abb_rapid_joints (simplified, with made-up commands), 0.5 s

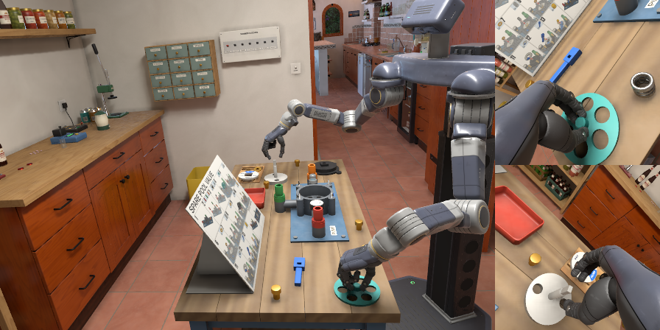R joints 82 58 -70 95 50 -73 11, 491 -446 116, 0 0 -100, 98 -18 0, 37, tips 15 21 124, 24 73 125, 7 73 125, -10 40 66, -22 39 59. L joints 48 39 -26 68 51 -88 -65, 526 364 13, 0 -1 -100, -71 70 -1, 11, tips 15 -33 124, 24 -60 125, 6 -59 125, -10 -40 62, -21 -39 56. Torso joints 566. Base. Camera 923 1073 659, -18 -92 -34, -97 23 -10
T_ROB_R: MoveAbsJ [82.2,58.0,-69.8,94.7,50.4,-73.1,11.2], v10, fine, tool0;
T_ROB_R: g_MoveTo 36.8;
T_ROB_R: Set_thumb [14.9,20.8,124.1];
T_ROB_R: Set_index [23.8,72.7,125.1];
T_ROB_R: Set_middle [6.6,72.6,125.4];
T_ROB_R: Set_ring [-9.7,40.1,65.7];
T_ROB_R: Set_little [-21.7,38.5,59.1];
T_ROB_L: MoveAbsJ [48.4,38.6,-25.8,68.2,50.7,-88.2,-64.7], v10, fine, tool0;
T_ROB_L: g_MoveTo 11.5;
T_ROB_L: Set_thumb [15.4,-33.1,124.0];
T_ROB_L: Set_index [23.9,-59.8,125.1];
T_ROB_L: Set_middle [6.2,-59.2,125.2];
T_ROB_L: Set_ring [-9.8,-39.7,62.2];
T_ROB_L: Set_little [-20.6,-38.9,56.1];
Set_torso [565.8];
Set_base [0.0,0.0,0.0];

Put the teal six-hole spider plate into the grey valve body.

T_ROB_R: Set_thumb [15.1,20.9,124.1];
T_ROB_R: Set_index [23.8,72.6,125.0];
T_ROB_R: Set_ring [-9.8,40.0,65.7];
T_ROB_R: Set_little [-21.4,38.8,58.4];
T_ROB_L: MoveAbsJ [48.3,39.9,-25.3,70.0,51.0,-90.6,-62.7], v40, fine, tool0;
T_ROB_L: g_MoveTo 0.0;
T_ROB_L: Set_thumb [17.1,-51.3,117.6];
T_ROB_L: Set_index [21.8,-50.3,121.3];
T_ROB_L: Set_middle [5.9,-48.4,120.3];
T_ROB_L: Set_ring [-9.8,-40.8,57.9];
T_ROB_L: Set_little [-20.6,-39.7,52.6];
Set_base [-0.3,-0.1,0.0];
